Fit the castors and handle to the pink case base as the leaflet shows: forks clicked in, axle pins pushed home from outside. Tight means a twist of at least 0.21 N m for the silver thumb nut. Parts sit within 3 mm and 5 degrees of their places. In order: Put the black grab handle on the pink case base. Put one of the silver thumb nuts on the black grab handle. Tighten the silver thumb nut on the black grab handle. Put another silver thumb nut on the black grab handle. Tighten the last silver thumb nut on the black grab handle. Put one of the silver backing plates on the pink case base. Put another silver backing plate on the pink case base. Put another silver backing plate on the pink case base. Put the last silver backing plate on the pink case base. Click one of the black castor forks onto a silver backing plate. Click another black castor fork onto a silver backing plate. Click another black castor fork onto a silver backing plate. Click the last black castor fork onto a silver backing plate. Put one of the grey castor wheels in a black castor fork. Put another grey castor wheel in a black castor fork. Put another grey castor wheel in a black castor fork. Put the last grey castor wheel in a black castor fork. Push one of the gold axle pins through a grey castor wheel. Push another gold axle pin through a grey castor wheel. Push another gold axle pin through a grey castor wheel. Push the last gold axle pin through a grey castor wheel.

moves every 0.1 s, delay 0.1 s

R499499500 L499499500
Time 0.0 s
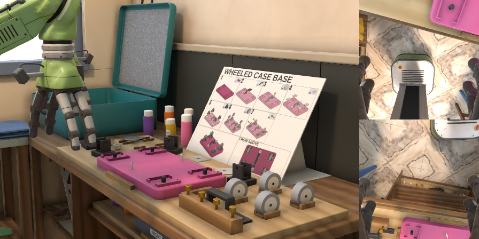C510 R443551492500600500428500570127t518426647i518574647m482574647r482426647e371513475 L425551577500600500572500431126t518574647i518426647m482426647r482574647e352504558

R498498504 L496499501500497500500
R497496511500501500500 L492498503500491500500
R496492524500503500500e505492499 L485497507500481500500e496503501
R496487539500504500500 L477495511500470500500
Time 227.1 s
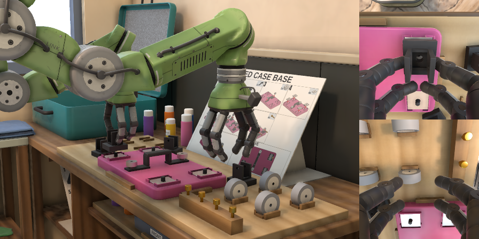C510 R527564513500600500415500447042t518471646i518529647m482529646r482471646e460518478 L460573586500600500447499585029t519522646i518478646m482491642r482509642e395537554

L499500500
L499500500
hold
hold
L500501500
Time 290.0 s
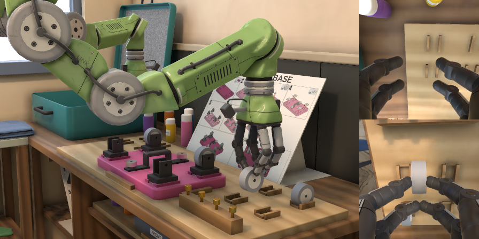C510 R538568504502600498446503584015t518485646i518516646m482507643r482494643e470529478 L462564667500600500554500416043t518530646i518471646m482471646r482529646e419501603

R445480536496501499500
R445480536496501499500
R445481535497500499500
R445482534497500499500
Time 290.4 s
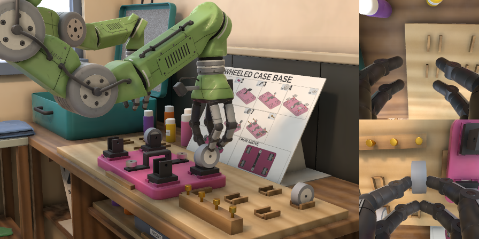C510 R516559519505600493447509584015t518485646i518516646m482507643r482494643e456526480 L462564668500600500554500416043t518530646i518471646m482471646r482529646e419501603

R449487532497500499500
R456498527497501499500
R468507519
R482511510
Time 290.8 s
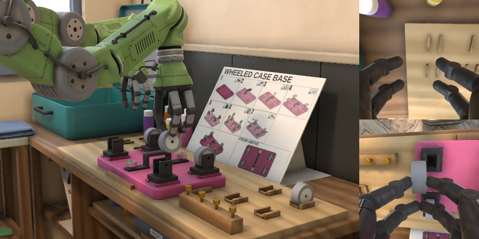C510 R496556531508599488448514584015t518485646i518516646m482507643r482494643e447519480 L462564668500600500554500416043t518530646i518471646m482471646r482529646e419501603

R493509504500500501500
Re496483496
hold
R499499499
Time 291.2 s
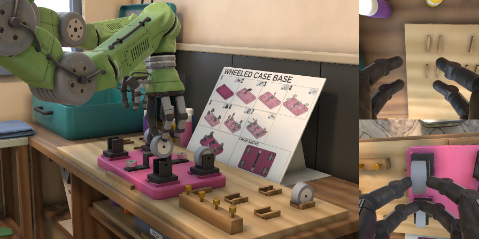C510 R493559533508599488448514584015t518485646i518516646m482507643r482494643e446521480 L462564668500600500554500416043t518530646i518471646m482471646r482529646e419501603

Re496479495
hold
hold
R500501498
R500502498
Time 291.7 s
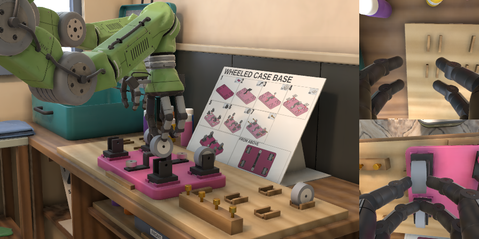C510 R493559533507599488448514584015t518485646i518516646m482507643r482494643e446521480 L462564668500600500554500416043t518530646i518471646m482471646r482529646e419501603

R500503499
R499503499
R499502500
R499501500
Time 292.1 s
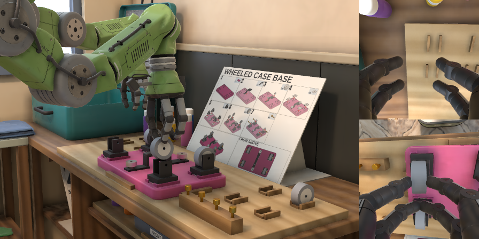C510 R493560533507599488448514584015t518485646i518516646m482507643r482494643e446522480 L462564668500600500554500416043t518530646i518471646m482471646r482529646e419501603

R499502499502500501500
R500502497503500501500
R500501497
R500500498501500501500
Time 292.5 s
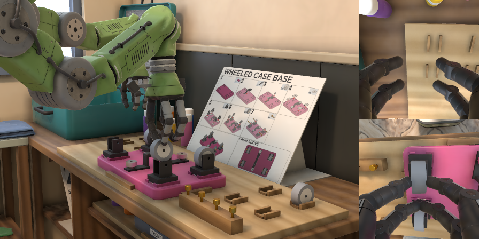C510 R493561533507599490447512584015t518485646i518515646m482507643r482494643e446524480 L462564668500600500554500416043t518530646i518471646m482471646r482529646e419501603

hold
hold
hold
R501502497503500502500
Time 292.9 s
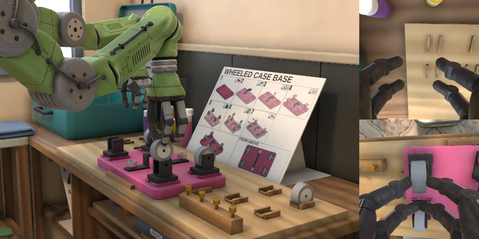C510 R493561533506599491447511584015t518485646i518516646m482507643r482494643e446524480 L462564668500600500554500416043t518530646i518471646m482471646r482529646e419501603

R502505495507500504500
R502509494507500504500
R501512495505500503500
R500513497
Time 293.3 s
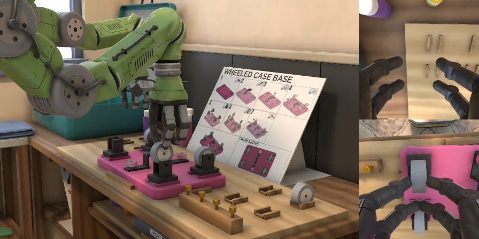C510 R494563532501600497447503585015t518485646i518515646m482507643r482494643e446527478 L462564668500600500554500416043t518530646i518471646m482471646r482529646e419501603

R500511499501500500500
R500508499
R500504499
R499501498
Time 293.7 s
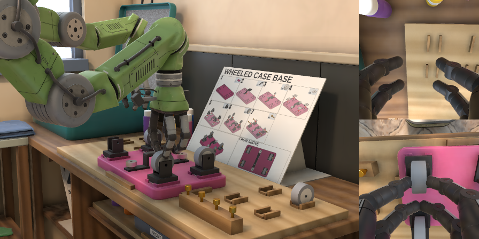C510 R494568532500600499447501585015t518485646i518516646m482507643r482494643e446530477 L462564668500600500554500416043t518530646i518471646m482471646r482529646e419501603

hold
hold
R500500499
hold
Rt500509496i500487495m500495498r500505498
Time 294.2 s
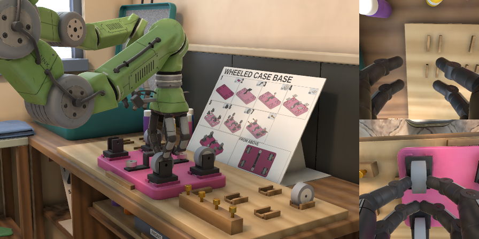C510 R494569532500600500447501585015t518485646i518516646m482507643r482494643e446531476 L462564668500600500554500416043t518530646i518471646m482471646r482529646e419501603

Rt500503499i500495499m500498500r500502500
Rt500499500i500501500m500501500r500499500
Rt500499500i500501500m500501500r500499500
Rt500498500i500502500m500502500r500498500
Rt500498500i500502500m500502500r500498500
Rt500495500i500505500m500508501r500492501
Rm500510502r500489502
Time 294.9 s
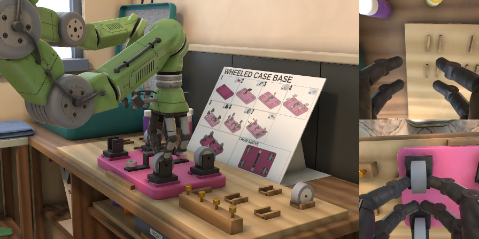C510 R494569532500600499447501585021t518482647i518518647m482509643r482492643e446531476 L462564668500600500554500416043t518530646i518471646m482471646r482529646e419501603

Rm500510503r500489503
Rm500507502r500492502
R499498499i500501500m500505501r500495501
R499494499
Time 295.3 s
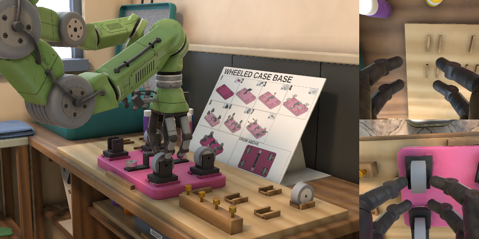C510 R494569532500600499447501585029t518478647i518522647m482520646r482481646e446531477 L462564668500600500554500416043t518530646i518471646m482471646r482529646e419501603

R500489499r500498501
R503479498
R508473496r500499500
R522477492
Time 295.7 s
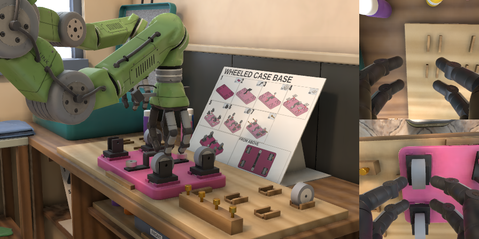C510 R494564532501600500447501585030t518478647i518523647m482522646r482477647e446528477 L462564668500600500554500416043t518530646i518471646m482471646r482529646e419501603

R536488488
R550499485
R557506483500499500500
R560509482
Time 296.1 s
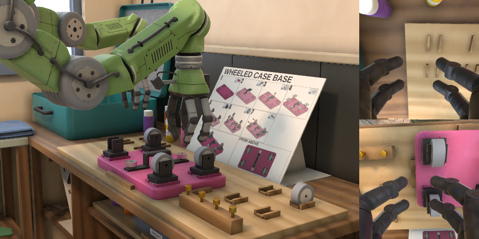C510 R508559528500600500447500585030t518478647i518523647m482522646r482477646e453523481 L462564668500600500554500416043t518530646i518471646m482471646r482529646e419501603

R561509482
R560509482501500499500
R560509481
R560509481
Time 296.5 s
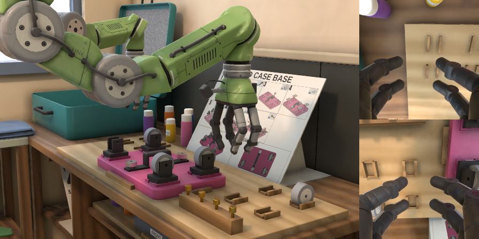C510 R533563522499600500446500584030t518478647i518523647m482522646r482477646e469522485 L462564668500600500554500416043t518530646i518471646m482471646r482529646e419501603

R560509482
R557509483501499498500
R552508484
R538505488
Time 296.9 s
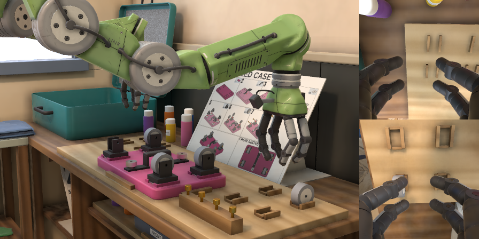C510 R555567516498600500446499584030t518478647i518523647m482522646r482477646e488516486 L462564667500600500554500416043t518530646i518471646m482471646r482529646e419501603

R523502493
R509501497500500498500
hold
hold
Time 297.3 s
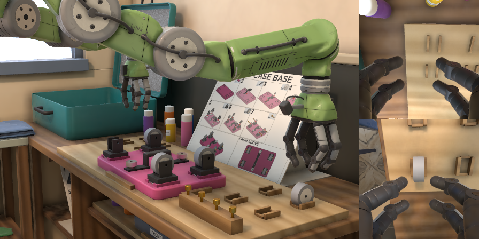C510 R569569512499600500445499584030t518478647i518523647m482522646r482477646e496510486 L462564667500600500554500416043t518530646i518471646m482471646r482529646e419501603

hold
hold
hold
R499507499
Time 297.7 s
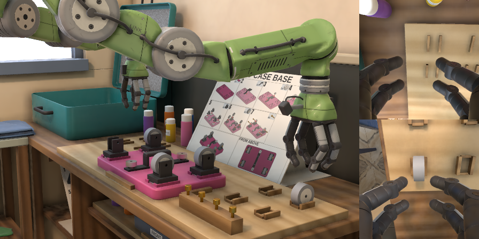C510 R569569512500600500445500584030t518478647i518523647m482522646r482477646e496510486 L462564667500600500554500416043t518530646i518471646m482471646r482529646e419501603

R499515499
R499522499
R499523499
R499518499
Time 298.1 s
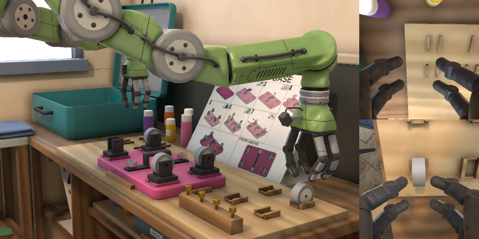C510 R569576512500600500445500584030t518478647i518523647m482522646r482477646e496511486 L462564667500600500554500416043t518530646i518471646m482471646r482529646e419501603

R499511499
R499504499
hold
hold
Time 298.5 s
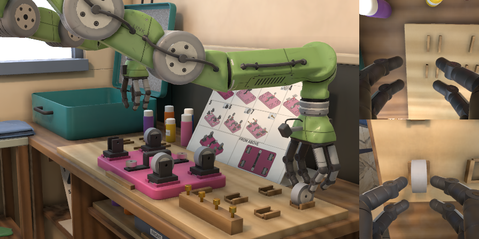C510 R570580512500600500445500584030t518478647i518523647m482522646r482477646e496512486 L462564667500600500554500416043t518530646i518471646m482471646r482529646e419501603

hold
Rt500505500i500495500m500496500r500504500
hold
Rt500505500i500495500m500496500r500504500
Rt500505500i500494500m500496500r500505500
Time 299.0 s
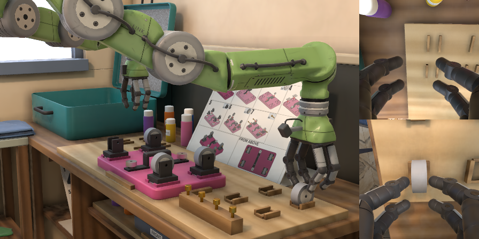C510 R570580512500600500445500584023t518481647i518520647m482520646r482480646e496512486 L462564667500600500554500416043t518530646i518471646m482471646r482529646e419501603

Rm500496500
Rt500501500i500499500m500496501r500505501
Rt500503499i500494498m500497499r500503499
Rt500508496i500488495m500492496r500508496
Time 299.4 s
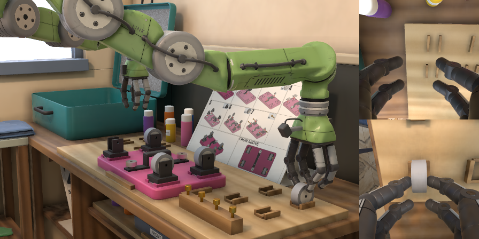C510 R570580512500600500445500584018t518484647i518517648m482516647r482484647e496512486 L462564667500600500554500416043t518530646i518471646m482471646r482529646e419501603

Rt500512495i500482493m500487494r500513494
Rt500512495i500482493r500512495
R499497499t500512495m500493497
R499493499i500482493
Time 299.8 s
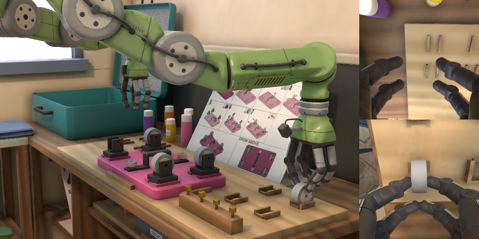C510 R570580512500600500445500584015t518485646i518516647m482506642r482494643e496512486 L462564667500600500554500416043t518530646i518471646m482471646r482529646e419501603

R499484499
R498473499
R498462499
R499453500
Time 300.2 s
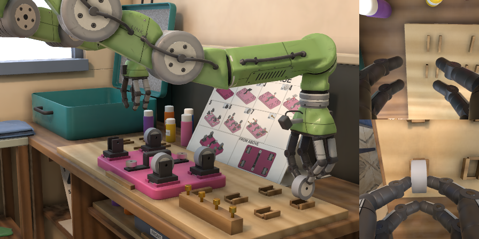C510 R569575512500600500445500584015t518485646i518516647m482507642r482494643e496512486 L462564667500600500554500416043t518530646i518471646m482471646r482529646e419501603

R495453503
R488459508
R475472516499500500500
R462485525498500500500
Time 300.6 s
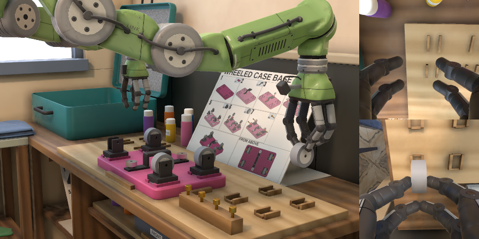C510 R567557513501600500445500584015t518485646i518516647m482507642r482494643e495508487 L462564667500600500554500416043t518530646i518471646m482471646r482529646e419501603

R452496532498500500500
R448499536498500500500
R446501537498500500500
R446502537498500500500
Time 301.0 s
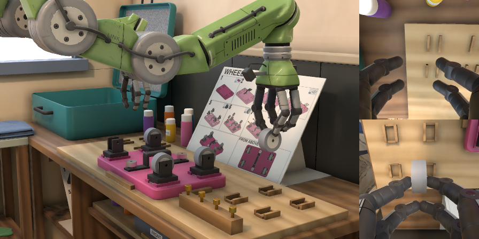C510 R550553525503600498445503584015t518485646i518516647m482507642r482494643e483513491 L462564667500600500554500416043t518530646i518471646m482471646r482529646e419501603

R446502537
R447502537498500500500
R447502537
R446502537498501500500
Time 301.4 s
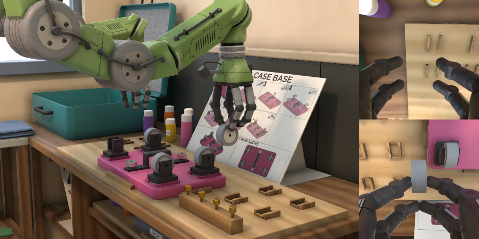C510 R531554538504600496446505584015t518485646i518516647m482507642r482494643e470517495 L462564668500600500554500416043t518530646i518471646m482471646r482529646e419501603

R446502536
R447502536498500500500
R448501536
R447501536499500500500
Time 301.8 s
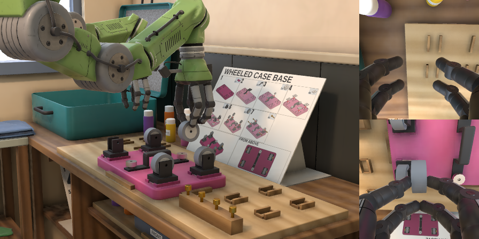C510 R506555555505600493446509584015t518485646i518516647m482507642r482494643e461518500 L462564668500600500554500416043t518530646i518471646m482471646r482529646e419501603

R447501535499501500500
R448501535499500499500
R448501536499500499500
R447502535
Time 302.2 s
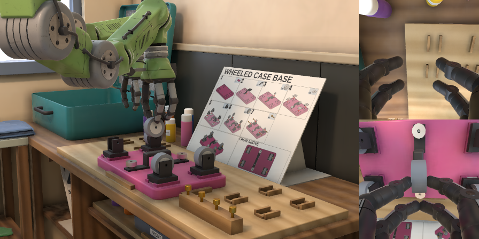C510 R484555570506599491447511584015t518485646i518516647m482507642r482494643e453517508 L462564668500600500554500416043t518530646i518471646m482471646r482529646e419501603

R451502533499500500500
R457505528
R469507520500500500500
R482507510
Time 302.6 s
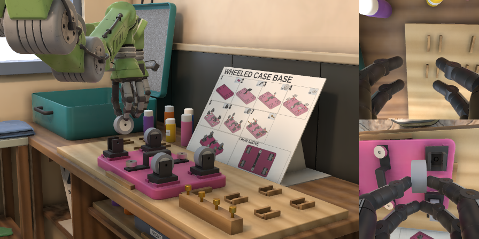C510 R464557584508599488447514584015t518485646i518516647m482507642r482494643e446516518 L462564668500600500554500416043t518530646i518471646m482471646r482529646e419501603

R493503504
R498501500
hold
hold
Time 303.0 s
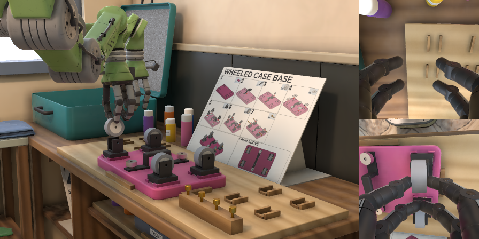C510 R459559588508599488447514584015t518485646i518516647m482507642r482494643e444516521 L462564668500600500554500416043t518530646i518471646m482471646r482529646e419501603

hold
R500499498
hold
R501499497
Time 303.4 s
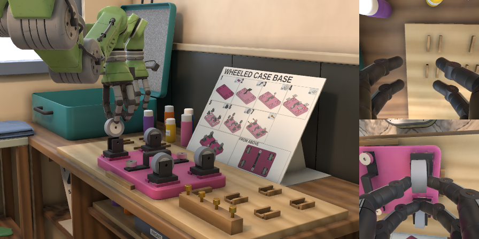C510 R459560588507599488447514584015t518485646i518516647m482507642r482494643e444517520 L462564668500600500554500416043t518530646i518471646m482471646r482529646e419501603

hold
hold
hold
hold
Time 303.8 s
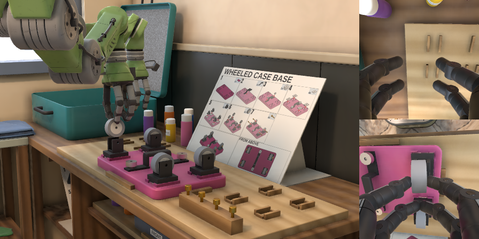C510 R459560587507599489447514584015t518485646i518516647m482507642r482494643e444517520 L462564668500600500554500416043t518530646i518471646m482471646r482529646e419501603

R499500498500501500500
R499502498
R500502499
R499501499
R499500500501500500500
